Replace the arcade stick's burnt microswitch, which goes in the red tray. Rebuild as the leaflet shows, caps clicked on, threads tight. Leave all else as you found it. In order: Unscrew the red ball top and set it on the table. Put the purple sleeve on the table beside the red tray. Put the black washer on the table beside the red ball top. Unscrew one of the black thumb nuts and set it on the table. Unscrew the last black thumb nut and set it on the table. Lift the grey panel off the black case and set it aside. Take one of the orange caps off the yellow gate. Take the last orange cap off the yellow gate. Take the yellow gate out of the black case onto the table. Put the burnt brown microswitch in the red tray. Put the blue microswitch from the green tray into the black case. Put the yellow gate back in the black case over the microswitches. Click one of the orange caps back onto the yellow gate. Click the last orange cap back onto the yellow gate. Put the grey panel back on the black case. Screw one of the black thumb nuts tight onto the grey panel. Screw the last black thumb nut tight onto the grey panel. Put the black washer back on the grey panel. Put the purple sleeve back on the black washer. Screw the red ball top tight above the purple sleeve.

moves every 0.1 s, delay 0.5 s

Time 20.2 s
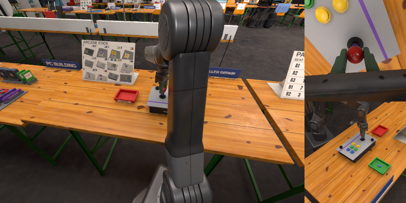C541 R511613403500600500448500415033e513513320

R501499498500448500500
R501499498500448500500
R500499498500447500500
R500499498500447500500
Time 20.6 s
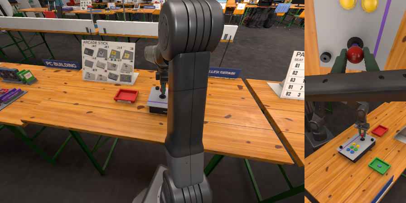C541 R511613403500600500523500403033e513513320

R501499498500447500500
R501499498500447500500
R501499498500447500500
R501499498500448500500
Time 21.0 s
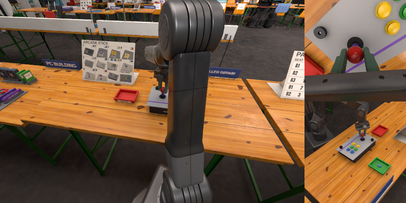C541 R511613403500600500586500449033e513513320

R501499498500448500500
R501499498500447500500
R501499498500447500500
R501499498500447500500
